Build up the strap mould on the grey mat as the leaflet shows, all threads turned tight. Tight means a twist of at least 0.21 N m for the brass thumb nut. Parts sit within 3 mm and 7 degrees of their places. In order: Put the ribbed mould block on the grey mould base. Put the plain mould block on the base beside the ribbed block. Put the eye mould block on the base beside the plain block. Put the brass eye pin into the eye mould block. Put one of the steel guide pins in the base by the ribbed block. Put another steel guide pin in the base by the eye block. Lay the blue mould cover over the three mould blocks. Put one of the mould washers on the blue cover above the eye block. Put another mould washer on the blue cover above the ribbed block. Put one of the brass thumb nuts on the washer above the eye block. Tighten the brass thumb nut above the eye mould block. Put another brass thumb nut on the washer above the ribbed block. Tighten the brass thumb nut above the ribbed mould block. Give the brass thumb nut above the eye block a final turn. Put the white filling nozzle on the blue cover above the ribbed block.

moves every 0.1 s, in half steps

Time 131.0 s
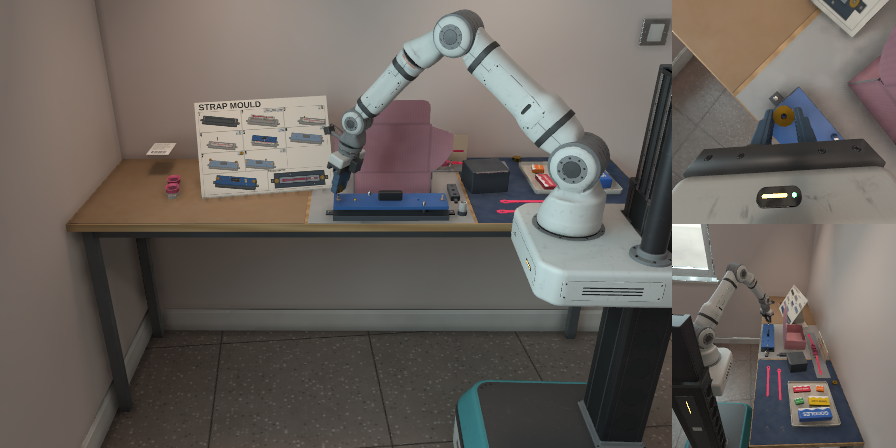C527 R500693681476596518562501578029e571574633

R500510500
R500510500
R500508500
R500506500
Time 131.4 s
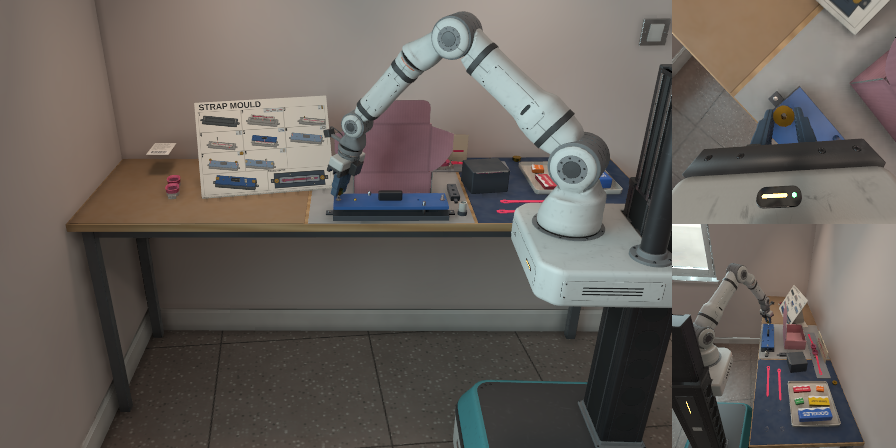C527 R500695681477596518562501578029e570575633

R500506500
R500506500
R500508500
R500512500
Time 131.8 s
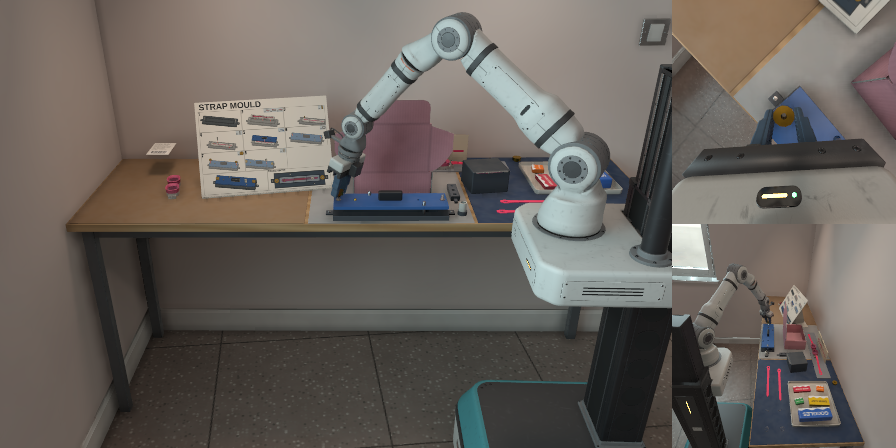C527 R500697681477596518562501578029e570576633

R500516500
R500510500
hold
hold
R500500500
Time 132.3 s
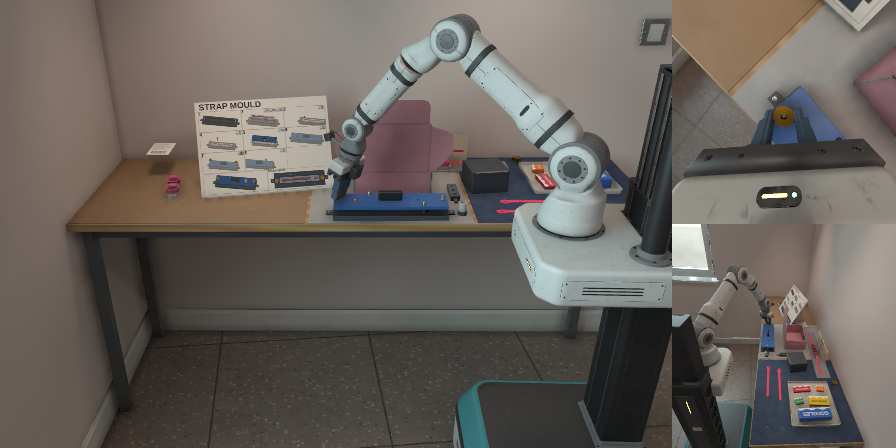C527 R500698681477596518562501578029e569577634

hold
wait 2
R498500501500500500510
R498500501500500500509
hold
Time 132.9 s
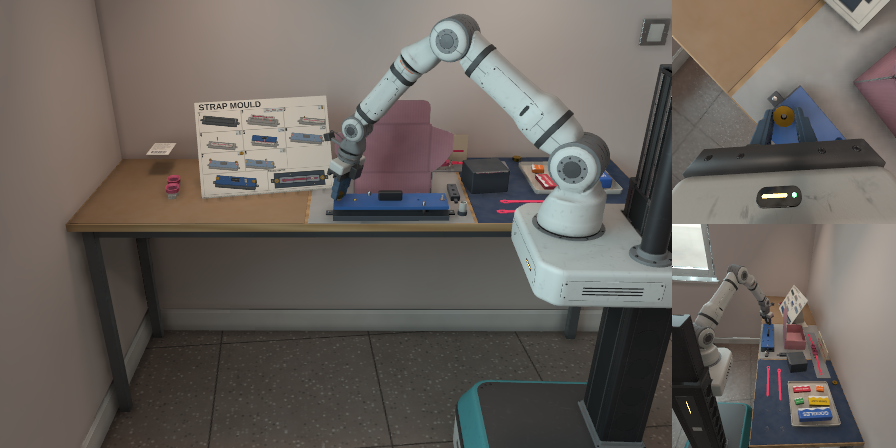C527 R500698681477596518562501578034e569577634

hold
R500500503
R492500519
R486500537
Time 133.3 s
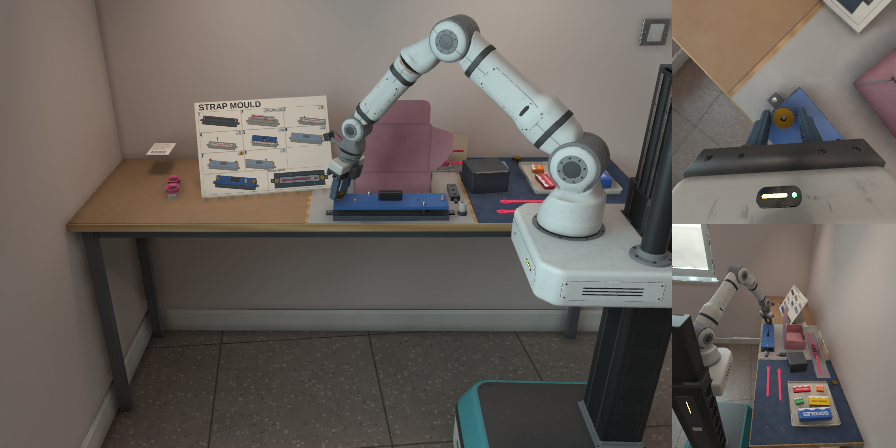C527 R499698682477596518562501578038e569578634

R494500543
R510500541
R529500533502500499500
R539502517502500499500
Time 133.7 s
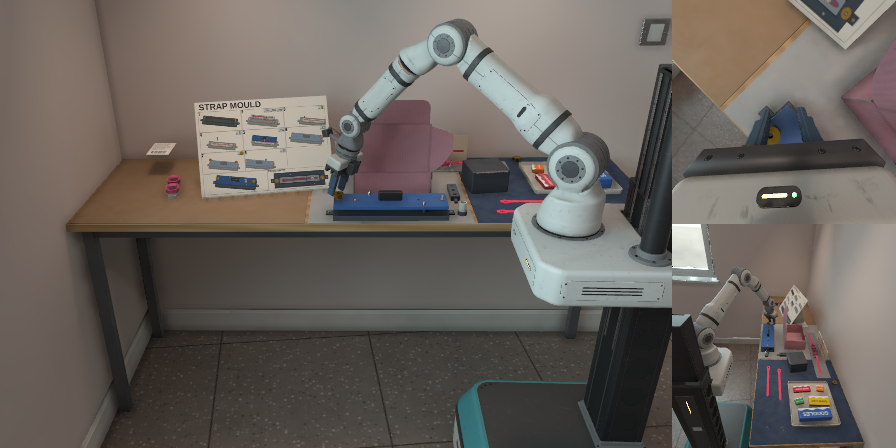C527 R498698689476595518563501578038e569580638

R542502497
R549504478
R547504460
R529502451
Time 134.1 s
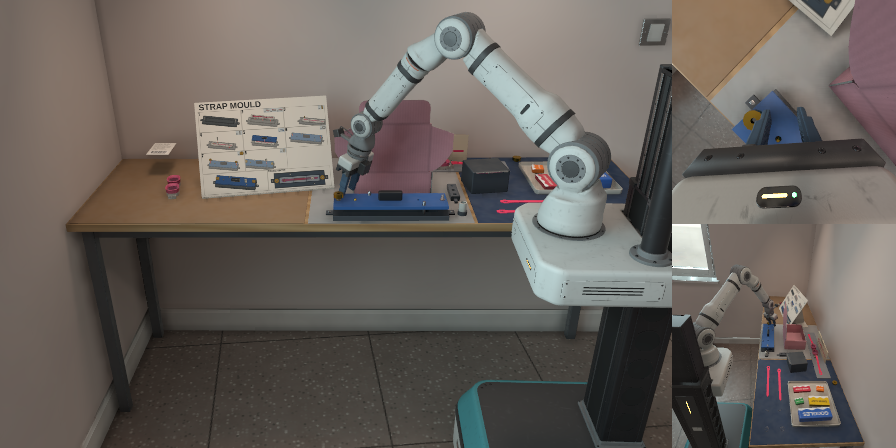C527 R507698689476595520563500577036e573576638

R508502455
R487502459
R469502468
R457502485
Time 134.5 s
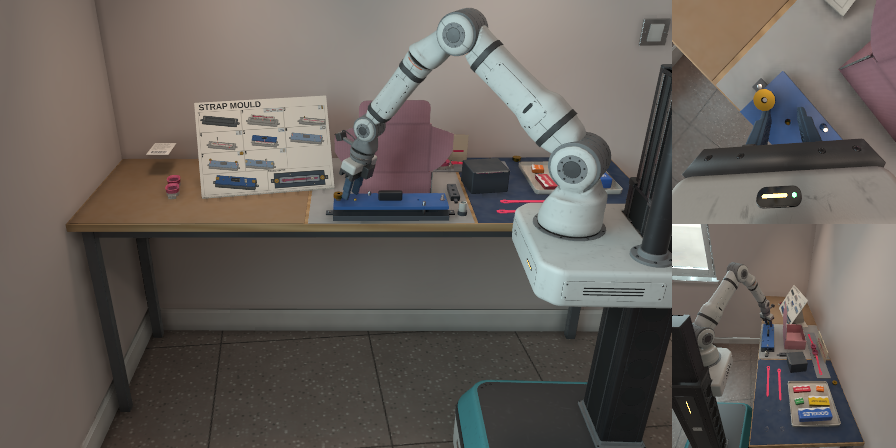C527 R509698682477596519563500578037e572574634

R451502509
R449498529
R464498542
R481498543
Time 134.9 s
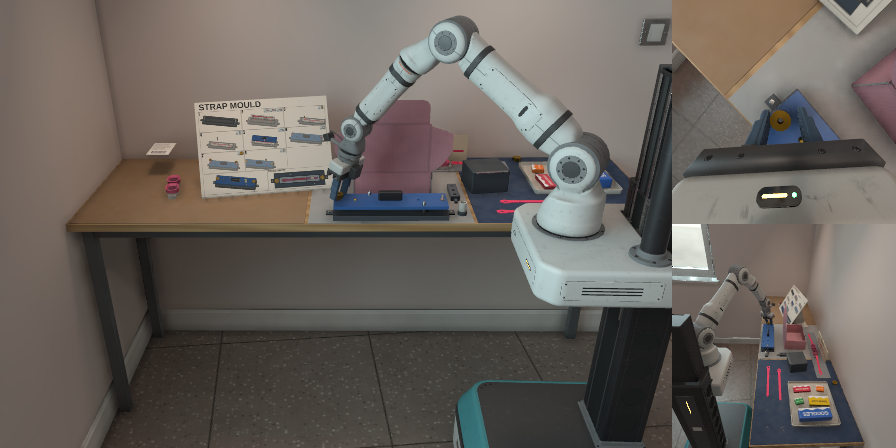C527 R500699683477596518562500578039e569578635

R498498542
R518500542
R538502521
R544502503
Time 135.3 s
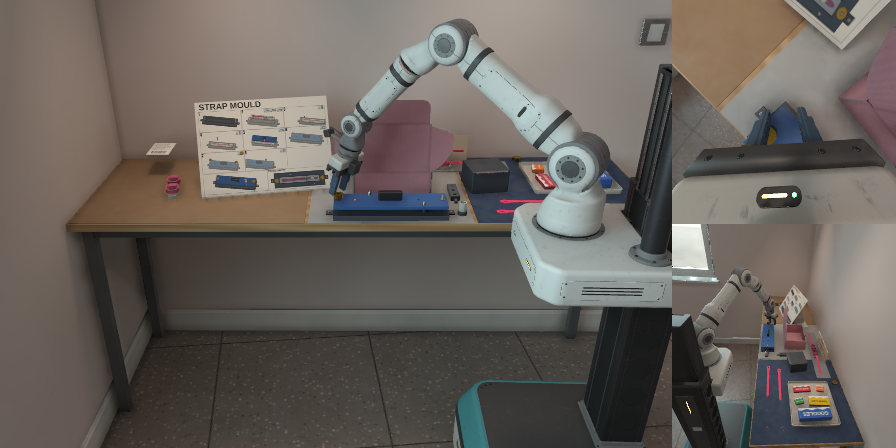C527 R499698690476595519563501578038e570580639

R549504484
R550504467
R532504454
R512504454
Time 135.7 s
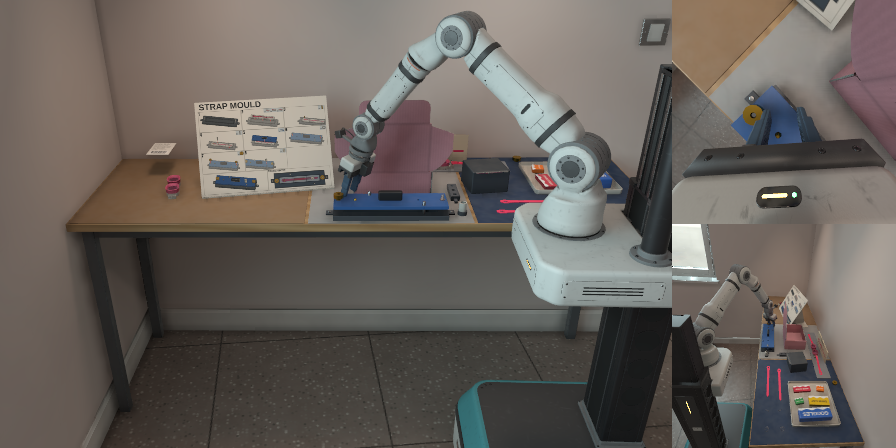C527 R508698688476595520563500577036e573575637

R495504455
R476504458
R458502480
R453502505
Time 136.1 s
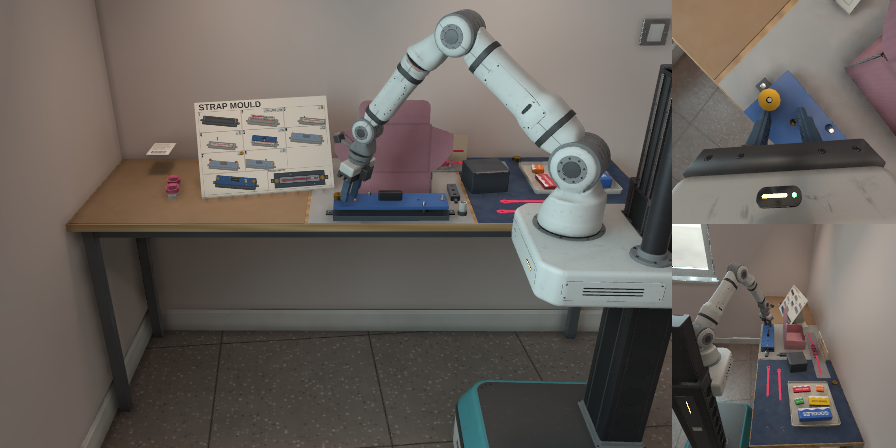C527 R507699680478596518562500578038e571575634

R448496524
R455496539
R477496542
R494498541
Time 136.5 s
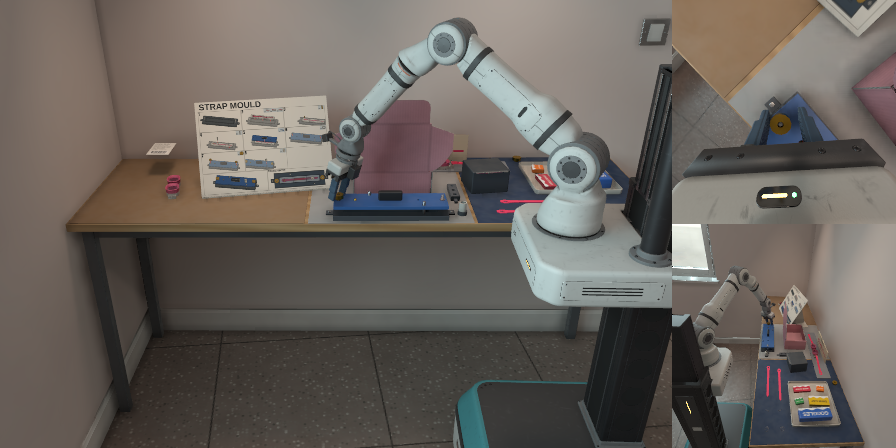C527 R498699684477596518562500578040e568579636

R512498544
R530500535
R536500520
R541502506
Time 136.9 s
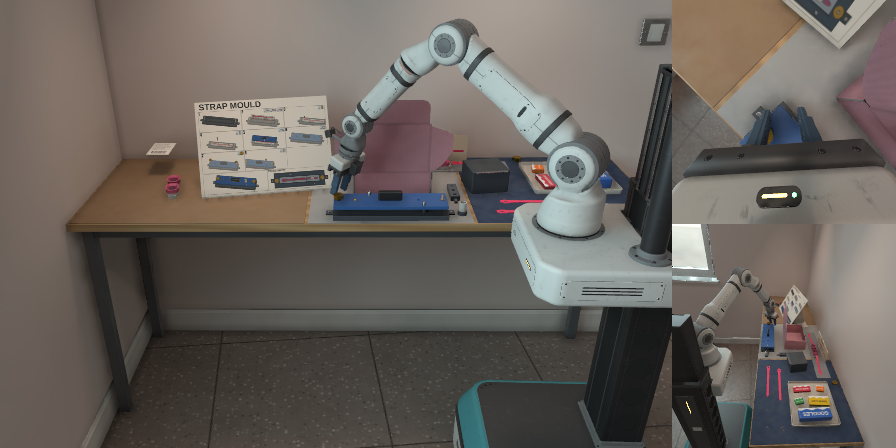C527 R500699691476595519563501578038e570580639

R551502487
R554502464
R531498449
R507500445
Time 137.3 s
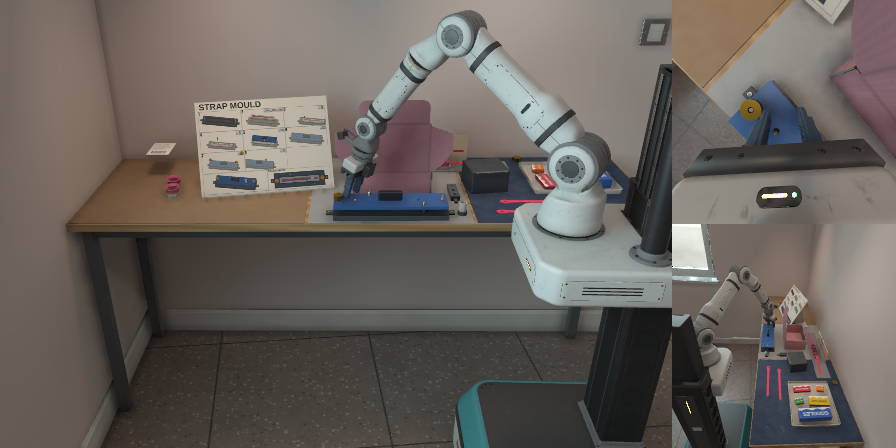C527 R510699686476595519563500578037e574575637

R481500451
R461500462
R453500489
R453500509
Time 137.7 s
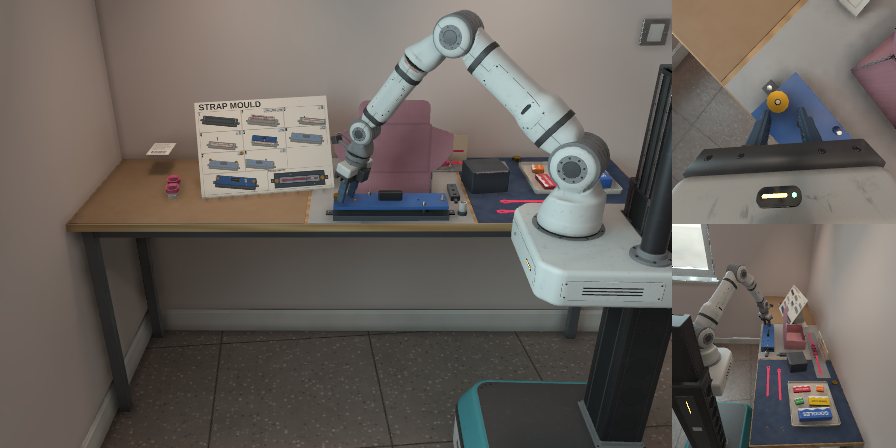C527 R504699679476595519563500578038e570575633

R470500514
hold
hold
hold
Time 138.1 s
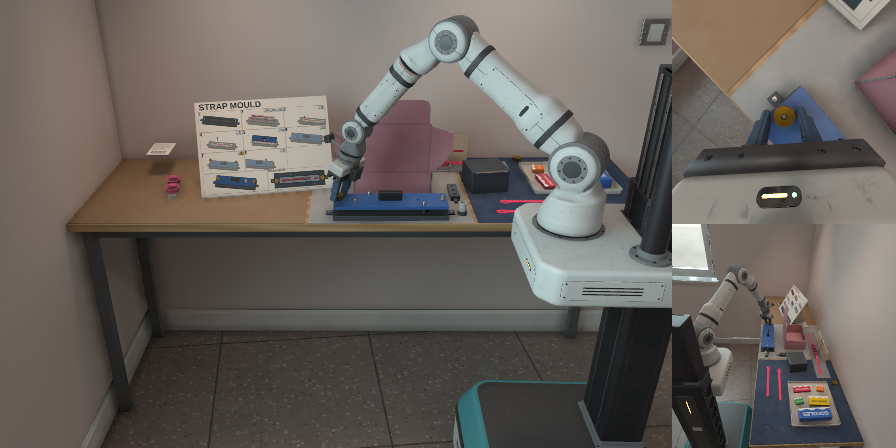C527 R500699681477595519563500578038e569577634

hold
R506466501
R518436503
R557430510500502500500
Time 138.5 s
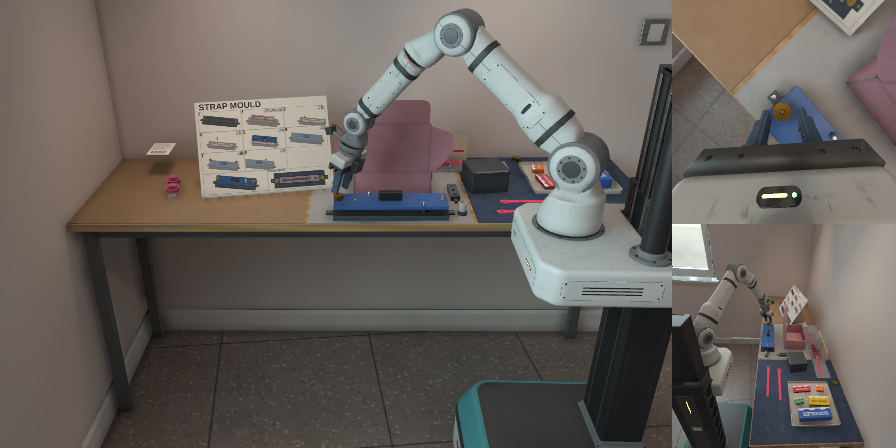C527 R501693681476595519562500578038e572573633

R599454515500506500508
R625478518500508500500
R633490519500510500500
R636500519500512500500
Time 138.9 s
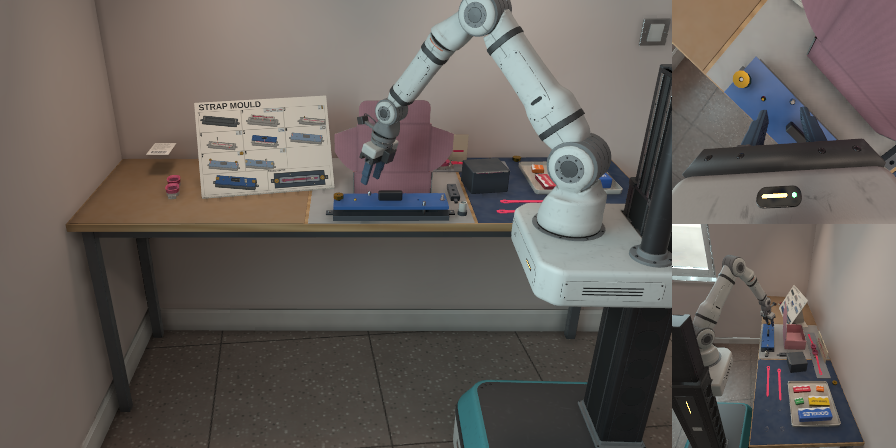C527 R527687684477595520567500574046e585562632

R634502520500512500500
R634502520502510499500
R634502523502510499500
R632502527500510500500
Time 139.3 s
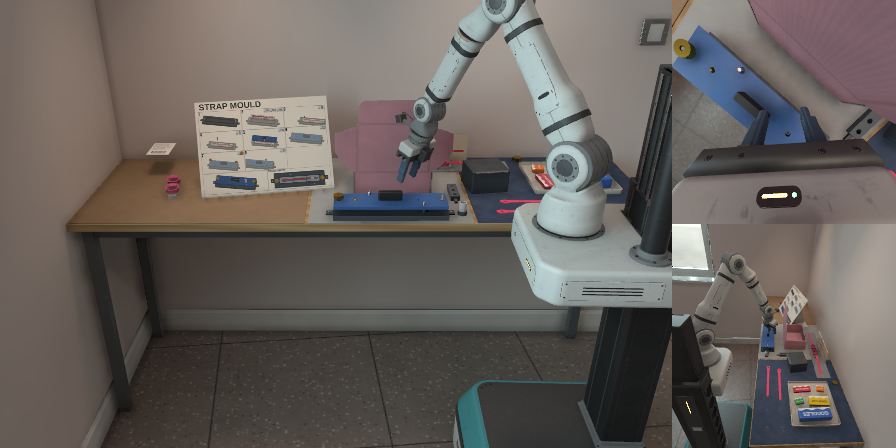C527 R553687688478595522572500569046e598556634

R632502533500512500500
R631502538500512500500
R629502542502510499500
R627500546503510500500
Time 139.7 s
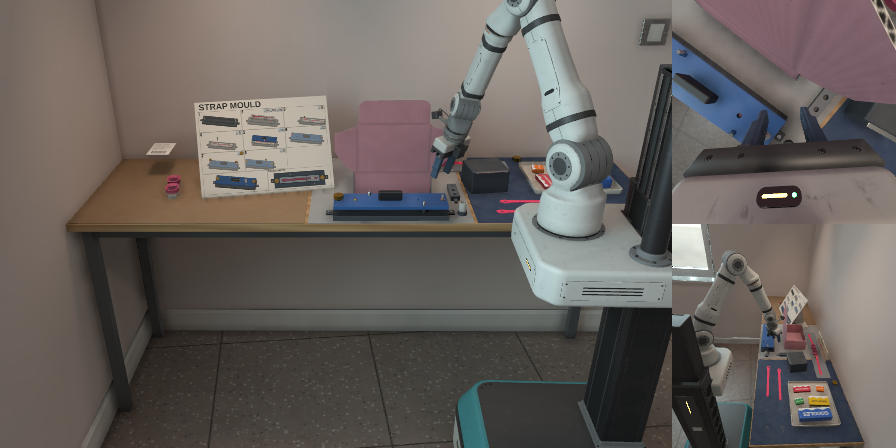C527 R579688696480595524577500564046e611553637

R627500549503510500500
R627502552500510500500
R624502554500510500500
R617504565502510499500
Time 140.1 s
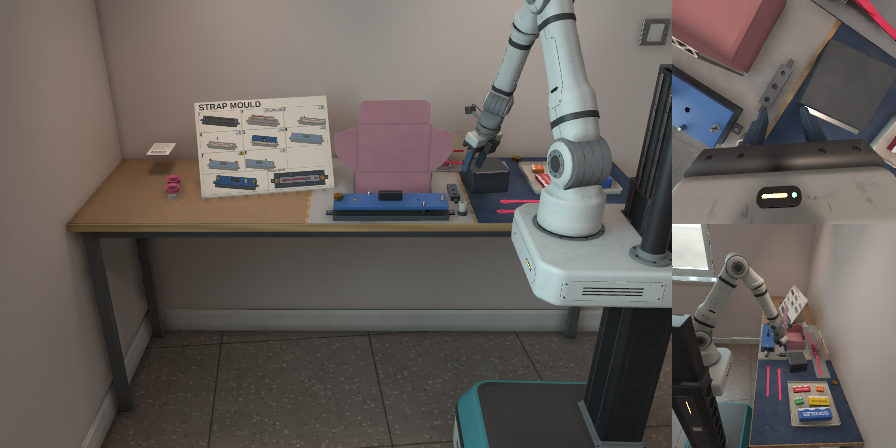C527 R601687704480595526581501559046e624553642

R610504576502510499500
R600504592502510499500
R590504602502512499500
R581502610502512499500
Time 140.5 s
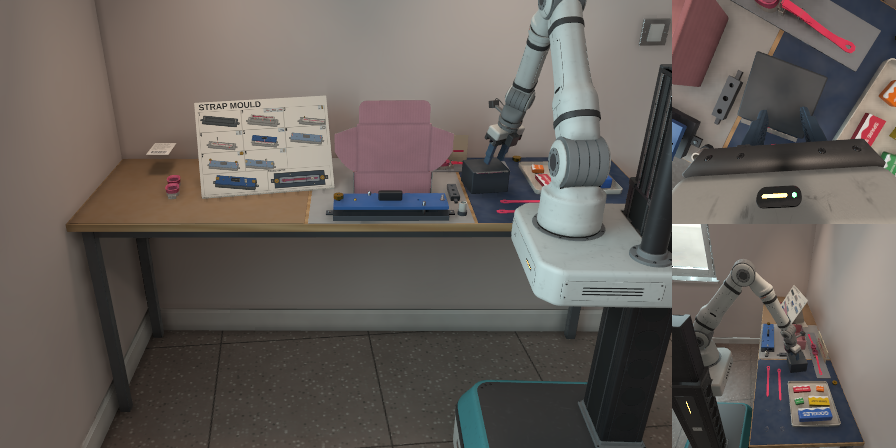C527 R624688724483594528586500552046e634557650

R575502612503510500500
R573504613503510500500
R575504612501512502500
R574504615500512500500
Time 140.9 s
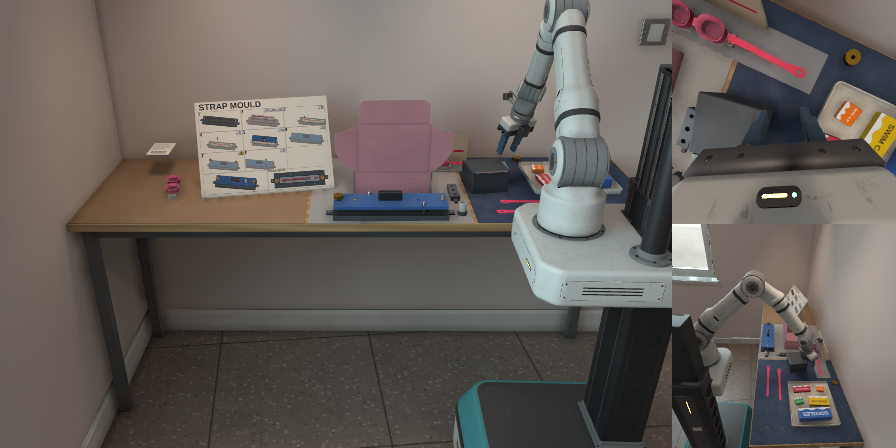C527 R640689746484594530589501545046e642567661

R574504615502510499500
R573506613502506499500
R569512608503504500500
R558526597
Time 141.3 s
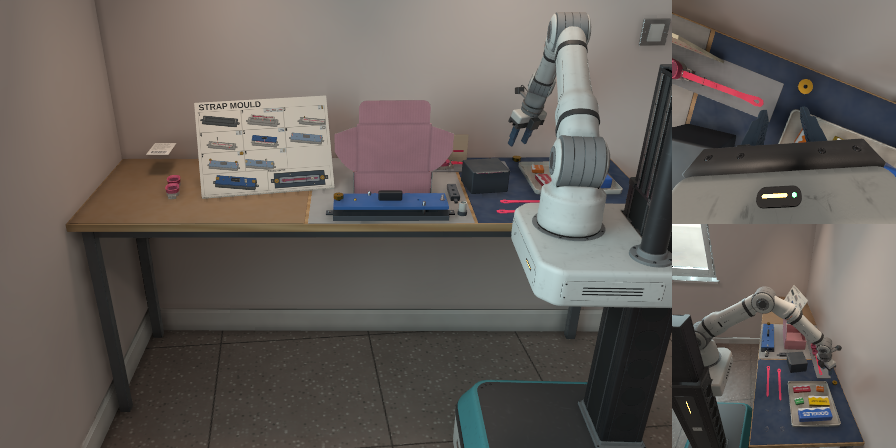C527 R654691768486594531591500541046e649582672

R543542579
R522548549
R506544523
R495528507
